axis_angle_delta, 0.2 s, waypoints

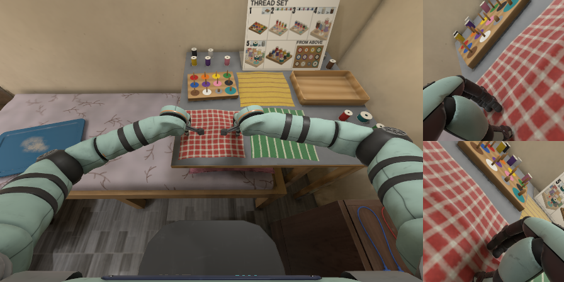R 524 -101 12, 0 -1 -100, 100 1 0, 32, tips 12 17 104, 17 63 105, 3 60 105. L 523 96 13, 0 -1 -100, -100 -1 0, 28, tips 13 -23 105, 18 -57 106, 3 -70 106. Base. Head 0 50. Camera 138 0 544, 53 0 -85, 0 -100 0

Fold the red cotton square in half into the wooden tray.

right position: 0.1 -0.1 -0.2; rotation: -0.05 0.98 -0.19 0.2; gripper: 1.6; thumb: 0.0 0.5 -0.1; index: 0.0 0.0 0.0; middle: 0.0 -0.1 0.0
left position: 0.0 0.0 -0.2; rotation: 0.06 1.00 -0.04 0.4; gripper: 1.1; thumb: 0.0 -0.6 0.0; index: 0.0 0.2 0.0; middle: 0.0 0.0 0.1
base: 0.0 0.0 0.0
